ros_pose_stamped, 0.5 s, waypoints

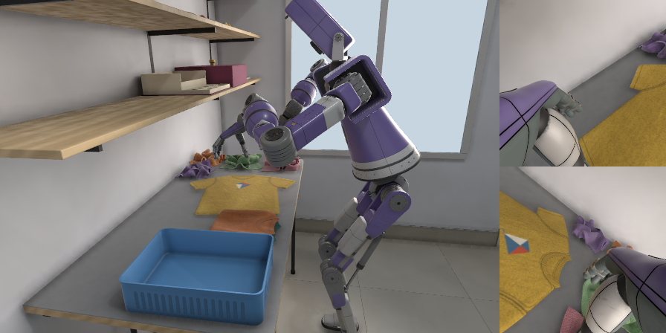R 349 -288 140, 0 0 -100, 100 1 0, 96, tips 15 -11 123, 21 105 124, 4 106 125, -13 106 122. L 480 91 214, 0 0 -100, -100 -1 0, 96, tips 15 11 123, 21 -105 124, 4 -106 125, -12 -106 122. Base. Camera 227 1278 569, 15 -94 -32, -99 -14 -3
right_pose: {position: {x: 0.3492, y: -0.2884, z: 0.1400}, orientation: {x: -0.703, y: -0.711, z: 0.000, w: 0.000}}
right_gripper: {position: 0.0960}
right_thumb: {thumb_x: 0.0150, thumb_y: -0.0112, thumb_z: 0.1233}
right_index: {index_x: 0.0211, index_y: 0.1046, index_z: 0.1245}
right_middle: {middle_x: 0.0039, middle_y: 0.1059, middle_z: 0.1253}
right_ring: {ring_x: -0.0125, ring_y: 0.1059, ring_z: 0.1217}
left_pose: {position: {x: 0.4805, y: 0.0911, z: 0.2137}, orientation: {x: 0.710, y: -0.704, z: -0.001, w: 0.000}}
left_gripper: {position: 0.0960}
left_thumb: {thumb_x: 0.0152, thumb_y: 0.0112, thumb_z: 0.1233}
left_index: {index_x: 0.0210, index_y: -0.1047, index_z: 0.1245}
left_middle: {middle_x: 0.0040, middle_y: -0.1058, middle_z: 0.1253}
left_ring: {ring_x: -0.0125, ring_y: -0.1061, ring_z: 0.1216}
base: {forward: 0.0000, left: 0.0000, turn_left: 0.000}

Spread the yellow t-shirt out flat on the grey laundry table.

right_pose: {position: {x: 0.3785, y: -0.2596, z: 0.1250}, orientation: {x: -0.694, y: -0.720, z: 0.001, w: 0.000}}
right_gripper: {position: 0.0842}
right_thumb: {thumb_x: 0.0150, thumb_y: -0.0021, thumb_z: 0.1244}
right_index: {index_x: 0.0211, index_y: 0.0982, index_z: 0.1253}
right_middle: {middle_x: 0.0040, middle_y: 0.0966, middle_z: 0.1255}
right_ring: {ring_x: -0.0125, ring_y: 0.0953, ring_z: 0.1216}
left_pose: {position: {x: 0.4303, y: 0.1283, z: 0.1598}, orientation: {x: 0.720, y: -0.694, z: 0.000, w: 0.001}}
left_gripper: {position: 0.0850}
left_thumb: {thumb_x: 0.0151, thumb_y: 0.0025, thumb_z: 0.1243}
left_index: {index_x: 0.0210, index_y: -0.0983, index_z: 0.1253}
left_middle: {middle_x: 0.0040, middle_y: -0.0971, middle_z: 0.1255}
left_ring: {ring_x: -0.0125, ring_y: -0.0961, ring_z: 0.1216}
